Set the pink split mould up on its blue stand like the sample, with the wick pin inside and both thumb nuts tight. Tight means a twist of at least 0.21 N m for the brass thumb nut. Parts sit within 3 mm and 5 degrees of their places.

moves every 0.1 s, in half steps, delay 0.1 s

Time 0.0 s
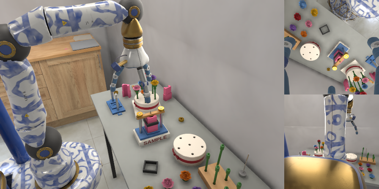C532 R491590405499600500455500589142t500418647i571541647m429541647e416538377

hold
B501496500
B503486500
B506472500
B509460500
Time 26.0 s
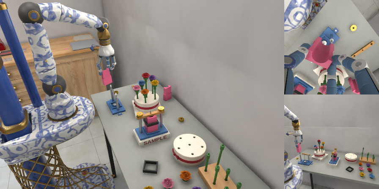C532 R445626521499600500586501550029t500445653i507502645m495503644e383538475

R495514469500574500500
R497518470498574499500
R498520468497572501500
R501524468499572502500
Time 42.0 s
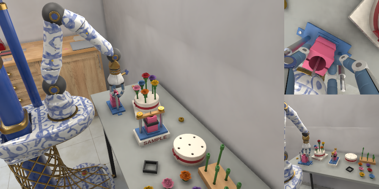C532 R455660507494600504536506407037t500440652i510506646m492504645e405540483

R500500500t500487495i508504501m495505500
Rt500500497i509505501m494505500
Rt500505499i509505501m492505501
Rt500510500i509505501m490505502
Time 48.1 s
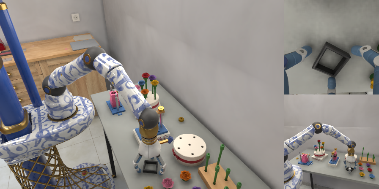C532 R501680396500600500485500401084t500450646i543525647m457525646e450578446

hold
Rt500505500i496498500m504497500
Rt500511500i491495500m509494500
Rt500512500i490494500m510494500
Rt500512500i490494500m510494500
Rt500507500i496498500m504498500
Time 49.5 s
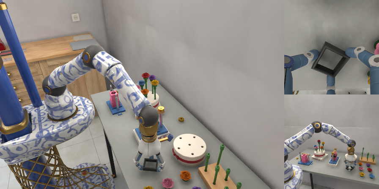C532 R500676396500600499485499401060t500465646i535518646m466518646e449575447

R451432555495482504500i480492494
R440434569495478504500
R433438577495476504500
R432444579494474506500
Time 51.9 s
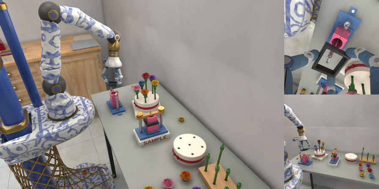C532 R452643513489596474593519532059t500465645i535519646m466518646e403541488

R500542507
R501528503
R500512500m522494494
hold
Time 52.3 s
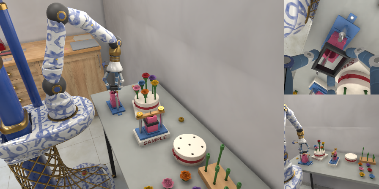C532 R452650514489596474591520535059t500465645i535519646m466518646e407542491

hold
R500500500
R498502499i478493494
R497506498502502497500
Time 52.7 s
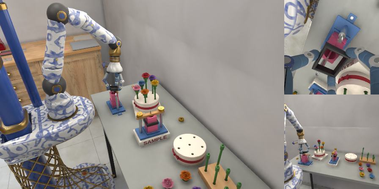C532 R452651514489596474591520535059t500466645i535519646m466519646e407542491

R497510498
R498510499501502498500
R500510500
R498510499
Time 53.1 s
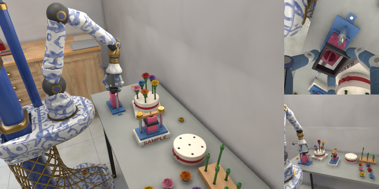C532 R451652514490596475592518534060t500466645i535519646m466519646e407542491

R495508497
R493504496501500498500
R493500496503500495500t500509497i477494493
R490500497505498491500
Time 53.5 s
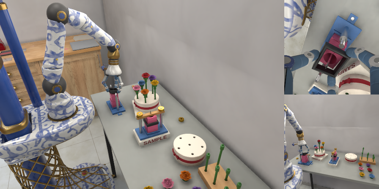C532 R450654513492597476592517534059t500466645i535519646m466519646e406541490

R492500498506496485500
R495502497508496482500
R495502497508496482500
R498502496506496485500
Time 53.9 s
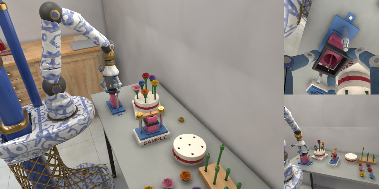C532 R449655513504598481593504537059t500466645i535520646m466520646e399539486

R503500495503498490500
R506500494503500495500
R507500492504500500500
R507500492510500503500
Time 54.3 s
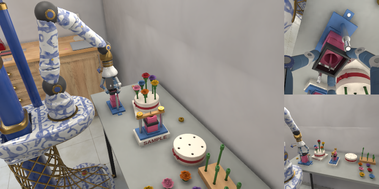C532 R450655512508598484592499538059t500466645i535520646m466520646e397539485

R507502492515500506500
R504504493516500507500
R501504494518500508500
R500506496515500506500t500507498
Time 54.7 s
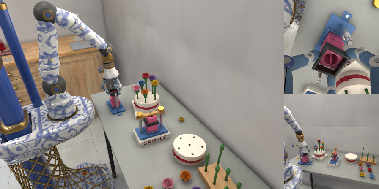C532 R451655511503600496592499538060t500466645i535520646m466520646e397539483

R500508500511500504500
R499510502
R498510503
R499510502
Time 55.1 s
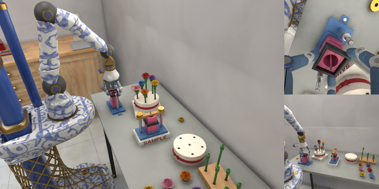C532 R451657511501600501592499538060t500466645i535520646m466520646e398539483

R500510500
R500510500
R500512500
R500512500
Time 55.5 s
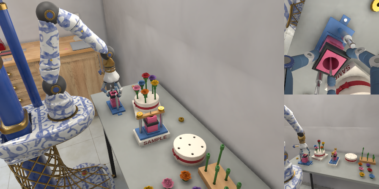C532 R451659511501600501592499538060t500466645i535520646m466520646e399539483

R500510500
R500510500
R498512499
R498512499m522494493
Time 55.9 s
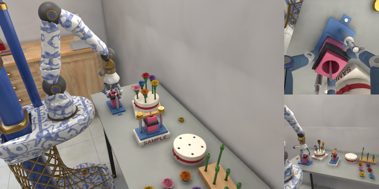C532 R451662511501600501592499538060t500466645i535520646m466520646e401540484

R500512500
R500510500m523494493
R500510500t500507499
R500508500
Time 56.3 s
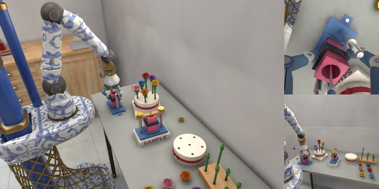C532 R450664511501600501592499538060t500466645i535520646m466520646e403540485

R500506500
R500506500
hold
hold
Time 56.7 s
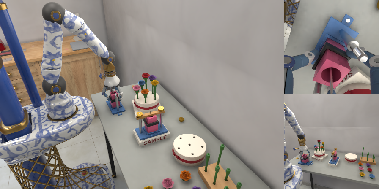C532 R450666511501600501592499538060t500466646i535520646m466520646e404540486

R500500500t500505499i484494496m517494496
R500498500t500502499i494498499m506498499
Rt500499500i500501500m499500500
R500494500t500499500i501501500m499501500
R500482500t500498500i501501500m499501500
R500468500t500498500i501501500m499501500
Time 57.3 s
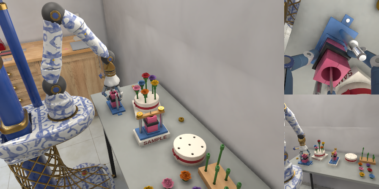C532 R450665511501600501592499538064t500464646i537521646m463521646e404540486

R500446500t500493500i504503500m496503500
R500426500t500491500i506503500m494504500
R501418503i504502500m496503500
R505424508i501500500m499500500
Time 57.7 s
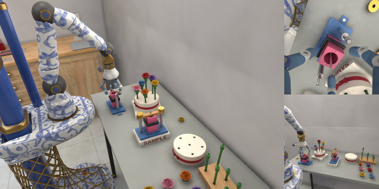C532 R450652511501600501592498538076t500457646i541524646m459524646e396538482

R518446525
R532468544499502502500m501499500
R547494565t500499501i499500500
R557512580500504500500
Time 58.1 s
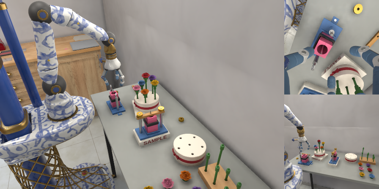C532 R456642520500600500593500537077t500454646i541523647m459523646e397539483

R564528589500504500500
R566540593
R567552591500502500500
R562560588501504498500e587552561
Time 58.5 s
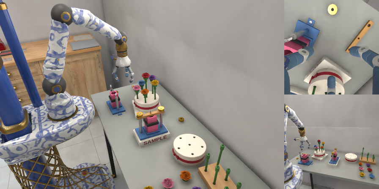C532 R468649537499600499593501536078t500453647i541524647m459523646e410543493

R558568583e579558559
R552576573501504498500
R538578553
R525576533
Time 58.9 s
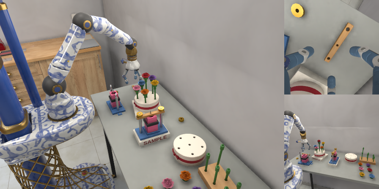C532 R479663553499600498594501533078t500454647i541524647m459523646e427555506

R511560516
R504542505
R500522500
hold
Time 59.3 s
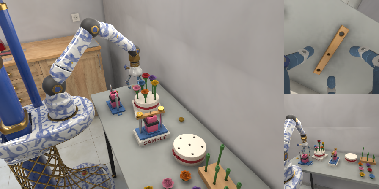C532 R482675556500600499594501533078t500454647i541524647m459523646e434563512

hold
hold
R501502498t500506500i495497500m505498500
R499504497t500511500i490494500m510495500
R498508499t500512500i490494500m510494500
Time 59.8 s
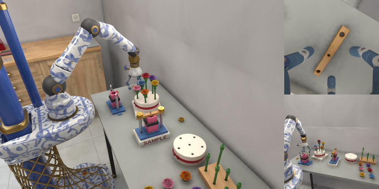C532 R482675556500600499594500533076t500455647i540523647m460523646e434563512

R498508499t500512500i490494500m510494500
R498510499t500506500i496497500m504498500
R498510499t500504500i496497500m504498500
R500512500t500503499
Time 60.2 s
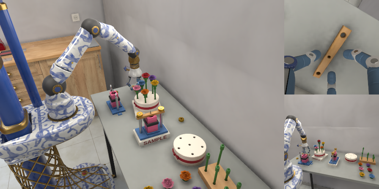C532 R481677556500600499594500533049t500469647i529516647m471517646e434564512

R500512500t500506498i493496498m507496498
R500512500t500501500i499500500m500499500
R500510500t500498500i499500500m501499500
Rt500497501i501501501
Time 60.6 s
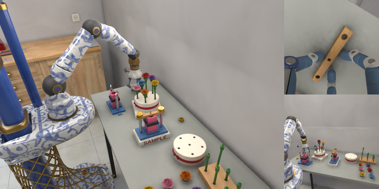C532 R481680556500600499594500533040t500473646i525514646m475514646e435565513

hold
hold
Rt500504500i496498500m503499500
Rt500510500i492495500m508496501
Rt500512500i490494500m509495501
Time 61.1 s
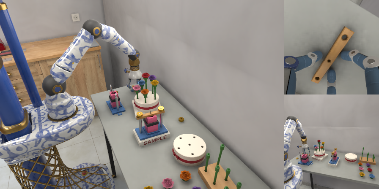C532 R481680556500600499594500533036t500475647i522513647m477513646e435565513

Rt500508500i491495500m510494500
Rt500503499i495497498m505497498
Rt500507496i492494495m508494495
Rt500512493i488491492m511492492
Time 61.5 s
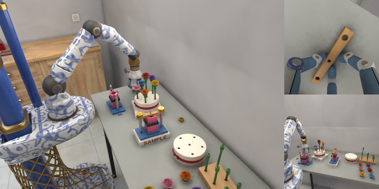C532 R481680556500600499594500533023t500479647i516510647m484510647e435565513

Rt500513494i490492494m509493494
R500494500i490492494m510492494
R500482500t500513495i493492496m506493497
R496466495i492492495m507493496
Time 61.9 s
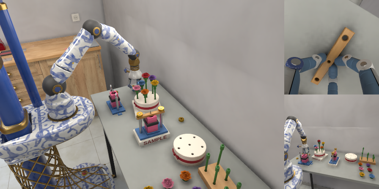C532 R481679556500600499594500533014t500480646i509509643m491509643e435565513

R490446485
R481430473500498500500
R470422457
R460418442499496502500i495492496m505492496
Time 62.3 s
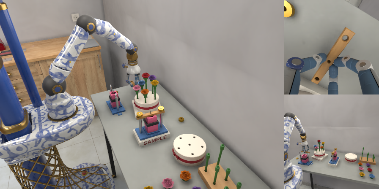C532 R478665550501600500594500534013t500480647i507509643m492509643e428556506

R453420430
R449426425499496502500
R445432423
R445436421499496502500
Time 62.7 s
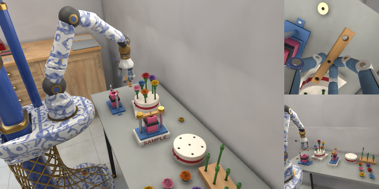C532 R469651537500600500593500536013t500480647i507509643m492509643e417546496

R444442418
R444452418496496502500i496491496m504492496
R449468425496496502500
R460486439
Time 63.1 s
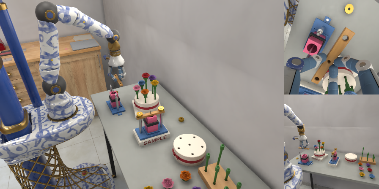C532 R457640521500600499592500538013t500480647i508509643m492509643e398539484

R470510457
R481526473499498502500i495492496m505493496
R492532486
R499528495
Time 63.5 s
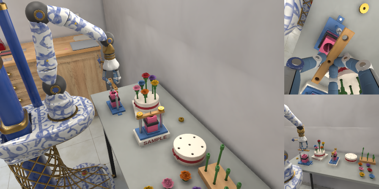C532 R452643512500600499592501539013t500480647i508509643m492509643e390538479

R500516500
hold
hold
hold
R500500500498500503500
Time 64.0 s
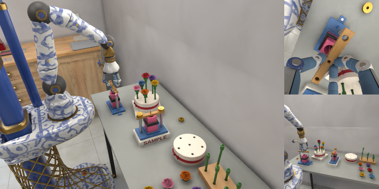C532 R452646512500600499592501539013t500480647i508509643m492509643e392538480

R500506500494500510500
R502510501491500515500
R502510501493500512500
R500508500
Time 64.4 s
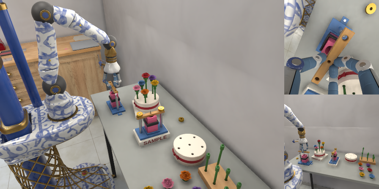C532 R451647512493600495592508539013t500480647i508509643m492509643e397539482

R498506499
R498506499
R500506500
R500506500
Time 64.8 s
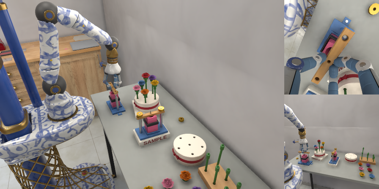C532 R451648512491599494591511539013t500480647i508509643m492509643e399539483

R500508500
R500510500
R500512500
R500512500
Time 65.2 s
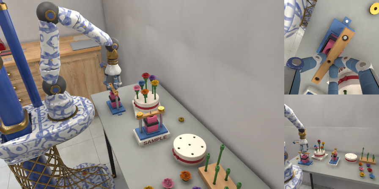C532 R451650512491599494591511539013t500480647i508509643m492509643e400539484

R500512500
R500510500
R500510500
R500510500
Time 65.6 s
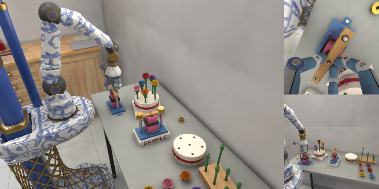C532 R451653512491599494591511539013t500480647i508509643m492509643e402540484

R500510500
R500506500
R501504498
hold
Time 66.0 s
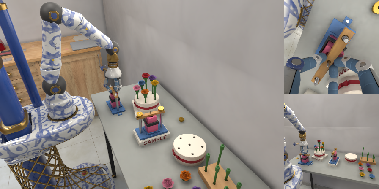C532 R451655512491599494591511539013t500480647i508509643m492509643e403540485

R500502500
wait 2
R500498500i494493496m505494497
Rt500508496i499496498m500496499
R500496500t500498499i509502502m491502502
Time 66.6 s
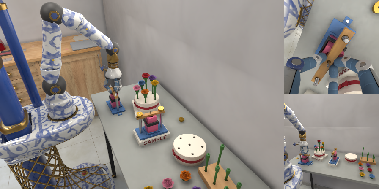C532 R451655512491599494591511539013t500480647i507509643m492509643e403540485

R500494500t500491500i517506504m483506504
R500484500t500490500i518506503m482506503
R500470500t500491500i514504502m487504502
R499452502500498500500t500496500i506502500m495502500
